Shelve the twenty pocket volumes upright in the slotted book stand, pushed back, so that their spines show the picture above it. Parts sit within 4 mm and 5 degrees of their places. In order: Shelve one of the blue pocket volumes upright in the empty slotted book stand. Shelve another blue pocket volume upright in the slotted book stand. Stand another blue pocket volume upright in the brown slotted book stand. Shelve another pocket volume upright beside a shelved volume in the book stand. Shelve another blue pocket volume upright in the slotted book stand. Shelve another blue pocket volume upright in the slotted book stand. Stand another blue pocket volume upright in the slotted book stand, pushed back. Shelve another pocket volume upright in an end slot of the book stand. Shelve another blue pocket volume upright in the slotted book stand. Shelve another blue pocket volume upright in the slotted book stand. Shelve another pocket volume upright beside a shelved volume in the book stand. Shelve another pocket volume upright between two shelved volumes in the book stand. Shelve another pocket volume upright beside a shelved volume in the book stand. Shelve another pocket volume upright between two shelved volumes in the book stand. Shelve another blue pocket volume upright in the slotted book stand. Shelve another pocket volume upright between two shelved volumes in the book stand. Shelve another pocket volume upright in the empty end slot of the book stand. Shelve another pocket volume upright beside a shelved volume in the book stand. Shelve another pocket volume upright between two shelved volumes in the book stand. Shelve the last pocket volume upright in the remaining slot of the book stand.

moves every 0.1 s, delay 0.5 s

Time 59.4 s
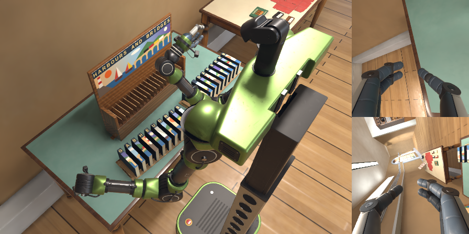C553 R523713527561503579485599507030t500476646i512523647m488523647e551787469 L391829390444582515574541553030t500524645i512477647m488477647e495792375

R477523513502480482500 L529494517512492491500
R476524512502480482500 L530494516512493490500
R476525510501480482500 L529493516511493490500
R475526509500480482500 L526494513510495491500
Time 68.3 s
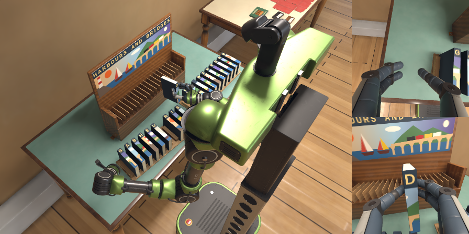C553 R497809528428506569569501573018t500483644i512518646m488518646e608791441 L414825405461587532564500577030t500524645i512477647m488477647e509795375

hold
hold
R497498501500502500500
R493497502500503500500
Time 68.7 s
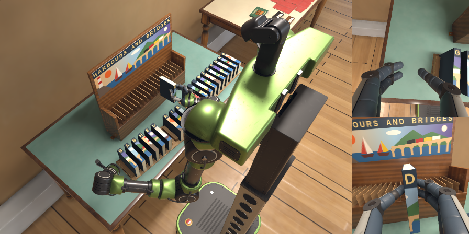C553 R495812530428496569569500572018t500482644i512517646m488517646e605792444 L414825405461587532564500577030t500524645i512477647m488477647e509795375

R487496507
R484497511
R487498510
hold
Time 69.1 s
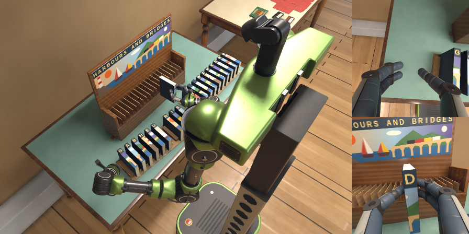C553 R495812530428497569569500572018t500482644i512518646m488517646e605792444 L414825405461587532564500577030t500524645i512477647m488477647e509795375

hold
hold
hold
hold
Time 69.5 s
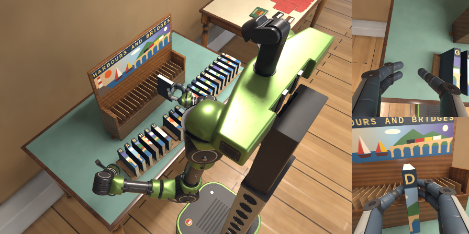C553 R490812533429497571571500571018t500482644i512517646m488517646e603793448 L414825405461587532564500577030t500524645i512477647m488477647e509795375

R489499509
R477501519
R464502529
R458503534
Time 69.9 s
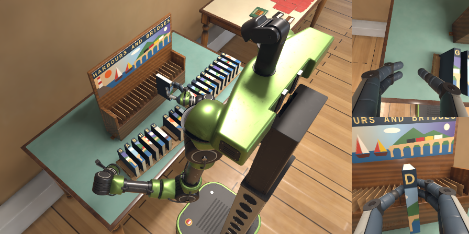C553 R489812533429497571571500571018t500482644i512517646m488517646e602794448 L414825405461586532564500577030t500524645i512477647m488477647e509795375

R457503534
R462503531t500515494i500486494m500487495
R472502522t500505499i500495499m500495499
R483501514t500499500i500501500m500501500
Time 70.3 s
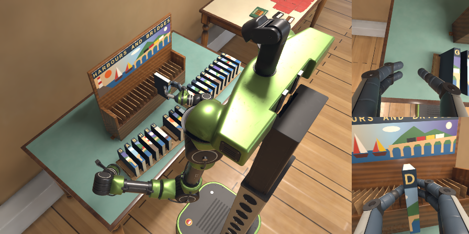C553 R484812538429497571571500571018t500482645i512517646m488517646e597795453 L414825404461586532564500577030t500524645i512477647m488477647e509795375

Rt500498500i500502500m500502500
R499500501t500497500i500503500m500503500
R506500495i500503500
R513500490i500501500
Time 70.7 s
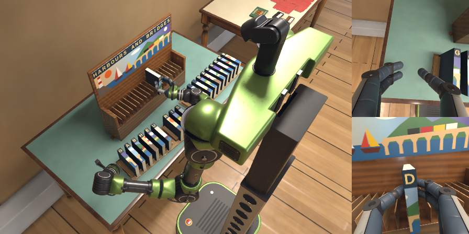C553 R471814548429496571571500571019t500482645i512518646m488518646e585795464 L414825405461587532564500577030t500524645i512477647m488477647e509795375

R517500487498500498500i500501500
R518501485495500495500t500499500i500501500m500501500
R516501478492500491500t500498500
R513502468489501488500i500501500
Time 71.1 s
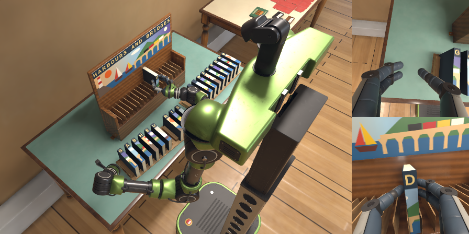C553 R469814550429496571571500571025t500479645i512521647m488521646e583795466 L414825404461586532564500577030t500524645i512477647m488477647e509795375

R506503455487501486500m500501501
R498503444486501485500
R491504437486501485500m500501500
R486504434486501485500
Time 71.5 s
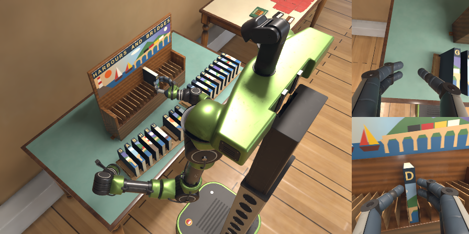C553 R474814545429503571571500571028t500477645i512522647m488522646e589795461 L414825405461587532564500577030t500524645i512477647m488477647e509795375

R483505433486502485500
R480506434486502485500
R479507435485502485500
R478508436485502484500
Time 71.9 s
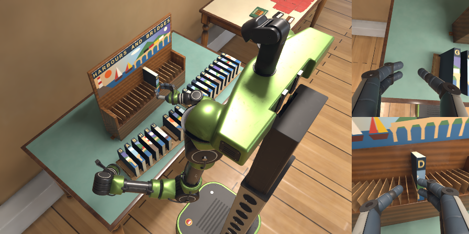C553 R474817529432524569571499570029t500476645i512523647m488523647e597795456 L414825404461586532564500577030t500524645i512477647m488477647e509795375

R477508437485502484500
R475509438485502484500
R473509439485501484500
R471510439485501484500
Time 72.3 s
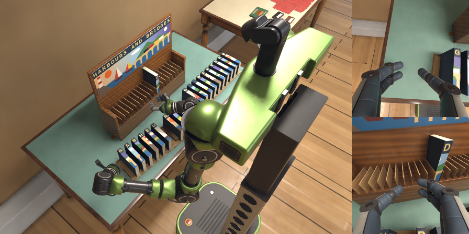C553 R468819508439545565572497570030t500476645i512523647m488523646e597795458 L414825405461587532564500577030t500524645i512477647m488477647e509795375

R470510440485501484500
R469510441485501484500
R468510443485501485500
R467510444485501485500
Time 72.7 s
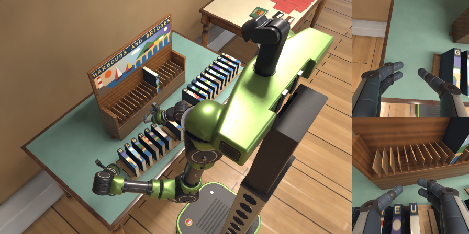C553 R460823488449565557572496569030t500476645i512523647m488523646e586795461 L414825405461587532564500577030t500524645i512477647m488477647e509795375

R468510449485501484500
R471509455485501484500
R479509467485501484500
R487509478485501485500
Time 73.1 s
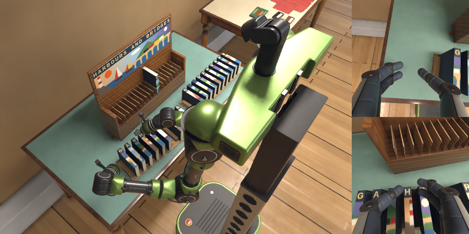C553 R449827469462580546572494569030t500476645i512523647m488523646e569793460 L414825404461587532564500577030t500524645i512477647m488477647e509795375

R494509489487500487500
R498508496490500490500
R500505499494500494500
hold
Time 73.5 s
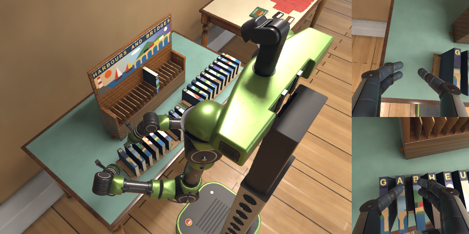C553 R440831454478592533572493569030t500476645i512523647m488523646e551787457 L414826404461587532564500577030t500524645i512477647m488477647e509795375

hold
hold
hold
R499510502495501495500
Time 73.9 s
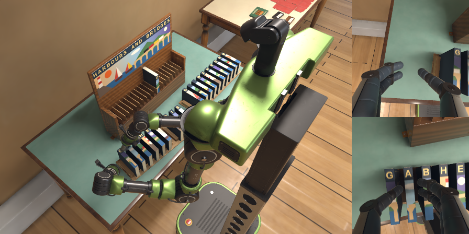C553 R438834451490597522572492569030t500476645i512523647m488523646e543783457 L414825405461587532564500577030t500524645i512477647m488477647e509795375

R496521504490502491500
R496527504487502487500
R498526503486502487500t500503500i500495500m500496500
R500519502490501491500t500510500m500490500
R501512501i500495500
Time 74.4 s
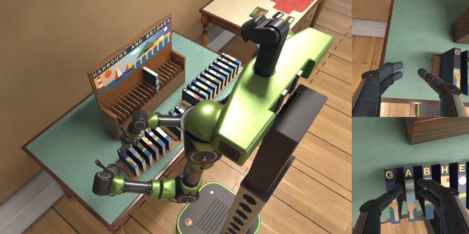C553 R438835451492598520572492569030t500476645i512523647m488523646e542783458 L414825404461586532564500577030t500524645i512477647m488477647e509795375

R502506500t500501500i500494499m500499500
Rt500506497i500493497m500493497
R503504500t500514493i500486495m500487494
R502499500t500522490i500483493m500482493
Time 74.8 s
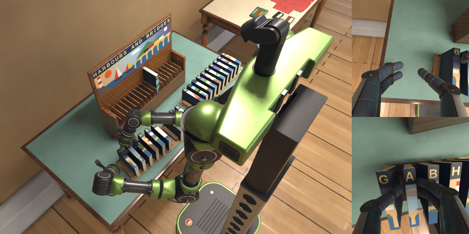C553 R437843452505600506572492569023t500480645i512520647m488520646e533777461 L414826405461587532564500577030t500524645i512477647m488477647e509795375

R503479500502500503500t500521490
R503456500504500506500i500483493 L501499500
R503434499508499510500
R504424498511499513500i500483494m500482493
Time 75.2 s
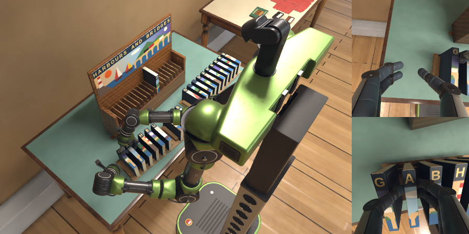C553 R437843452507600505572492569019t500482645i512518646m488518646e532776461 L414825404461586532564500577030t500524645i512477647m488477647e509795375

R504420498514499515500
R505420499515499516500
R508421504516499516500
R513424511516499516500
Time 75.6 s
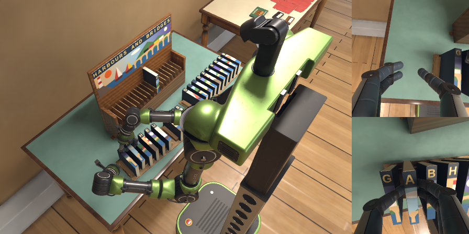C553 R437834452502600509572493569018t500483644i512518646m488518646e536779460 L414826404461587532564500577030t500524645i512477647m488477647e509795375

R524434524516499517500
R534445536515499517500
R543458546515499517500
R547469552516500516500
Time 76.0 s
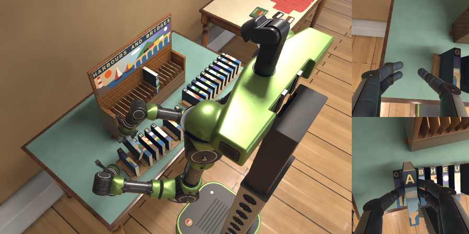C553 R438809452485596524572494569018t500483644i512518646m488518646e541782457 L414825404461586532564500577030t500524645i512477647m488477647e509795375

R549481554516500516500
R549490555516500516500
R550499555516499517500
R550505555516499517500
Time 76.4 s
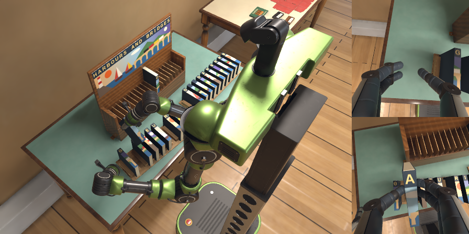C553 R446790461467586539572496569018t500483644i512518646m488518646e550787458 L414825404461587532564500577030t500524645i512477647m488477647e509795375

R551512555516499517500
R551517555517499517500
R551521555517499517500
R550525554516500517500
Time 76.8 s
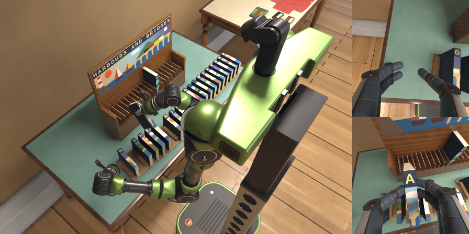C553 R460786479453571552572498569018t500483644i512518646m488518646e571794461 L414825404461586532564500577030t500524645i512477647m488477647e509795375

R546527549516500517500
R541529544516500517500
R531528534516500517500
R521529525516501517500
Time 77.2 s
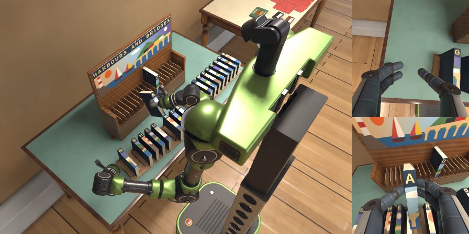C553 R475790496440552561571499571018t500483644i512518646m488518646e599795459 L414825404461586532564500577030t500524645i512477647m488477647e509795375

R507528519516501517500
R497528517515501517500
R491525515514501515500
R491521513512501512500
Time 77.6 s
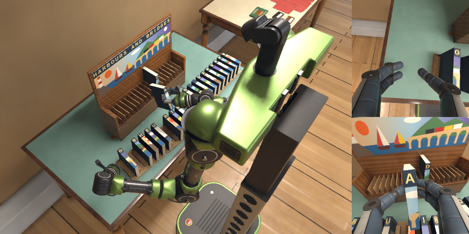C553 R487799510431529566569500572018t500483644i512518646m488518646e615791448 L414825404461586532564500577030t500524645i512477647m488477647e509795375

R494514509509501508500
R497507505505501505500t500519492i500482493m500481492
hold
hold
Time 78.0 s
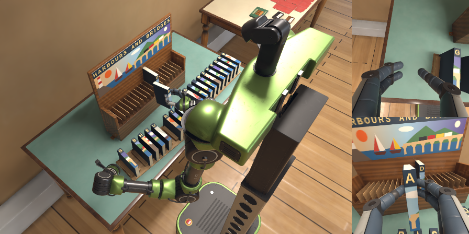C553 R487808516428506569569501572018t500483644i512518646m488518646e613791447 L414825404461587532564500577030t500524645i512477647m488477647e509795375

R501498499
hold
hold
hold
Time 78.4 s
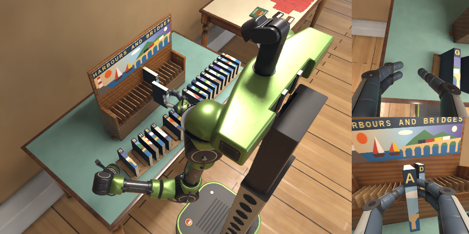C553 R486812518429496570570500571018t500483644i512518646m488518646e609792449 L414825405461587532564500577030t500524645i512477647m488477647e509795375

hold
hold
R501498499
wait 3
R501499499502500502500
R499499500503500502500
R492499505503500502500
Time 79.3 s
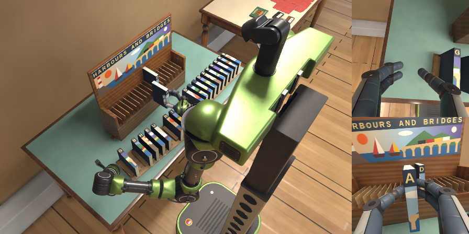C553 R486811518429496570570500571018t500483644i512518646m488518646e610792449 L414825404461587532564500577030t500524645i512477647m488477647e509795375

R487499510
R488499510
hold
hold
hold
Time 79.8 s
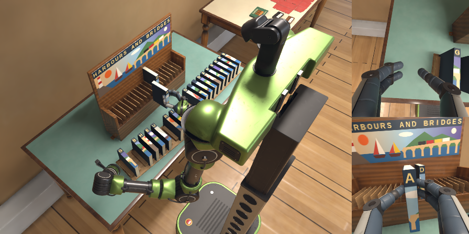C553 R485811518429494570570500571018t500483644i512518646m488518646e609793449 L414825404461586532564500577030t500524645i512477647m488477647e509795375

R501498500
hold
R499499501
R490500509
